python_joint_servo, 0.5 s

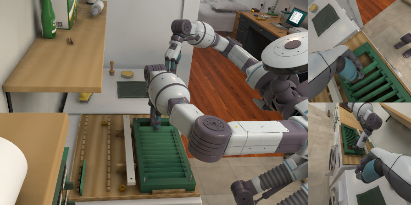R joints 95 90 -34 119 117 -77 -22, 551 -401 189, 0 0 -100, 58 82 0, 0, tips 22 51 153, 33 64 154, 9 63 154. L joints 133 16 -88 95 99 -88 -13, 659 -99 63, 2 52 -86, 5 85 52, 4, tips 22 -45 153, 30 -70 154, 5 -69 155. Torso joints 271. Base. Camera 873 1059 825, -14 -87 -48, -99 12 7
right.servo_j([1.660, 1.570, -0.592, 2.077, 2.035, -1.344, -0.392])
right.gripper.move(0.000)
right.move_thumb(0.022, 0.051, 0.153)
right.move_index(0.033, 0.064, 0.154)
right.move_middle(0.009, 0.063, 0.154)
left.servo_j([2.322, 0.283, -1.533, 1.665, 1.721, -1.533, -0.235])
left.gripper.move(0.004)
left.move_thumb(0.022, -0.045, 0.153)
left.move_index(0.030, -0.070, 0.154)
left.move_middle(0.005, -0.069, 0.155)
torso.move(0.271)
base.move(0.000, 0.000, 0.000)

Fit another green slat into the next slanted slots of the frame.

right.servo_j([1.659, 1.570, -0.593, 2.076, 2.035, -1.343, -0.394])
right.move_thumb(0.022, 0.052, 0.152)
right.move_index(0.033, 0.063, 0.154)
right.move_middle(0.009, 0.062, 0.154)
left.servo_j([2.322, 0.282, -1.534, 1.664, 1.721, -1.533, -0.235])
left.gripper.move(0.018)
left.move_thumb(0.021, -0.040, 0.153)
left.move_index(0.030, -0.076, 0.154)
left.move_middle(0.005, -0.077, 0.154)
